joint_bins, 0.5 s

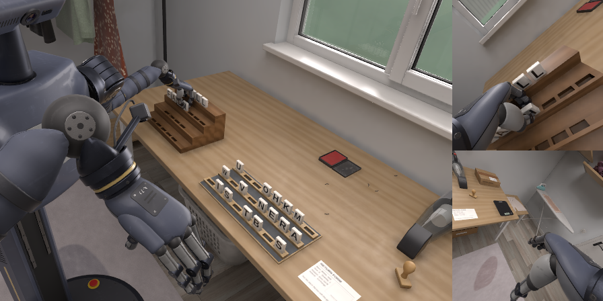R joints 102 50 -68 112 76 -98 58, 513 -204 1225, 0 0 -100, 100 0 0, 96, tips 15 -12 123, 21 106 124, 4 106 125, -13 107 122, -28 104 102. L joints -40 30 85 81 54 -64 -16, 46 790 877, 3 4 -100, -53 -84 -5, 7, tips 15 -36 124, 24 -58 125, 7 -58 125, -10 -43 56, -22 -42 51. Torso joints 720. Base. Camera 680 -490 1646, -26 78 -58, 93 36 8

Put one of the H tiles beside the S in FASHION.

128 128 128 128 128 128 128 255 128 128 128 128 128 128 128 128 128 128 128 128 128 128 128 128 128 128 129 128 128 128 37 127 143 132 130 119 130 128 120 131 128 128 128 128 128 128 128 128 128 128
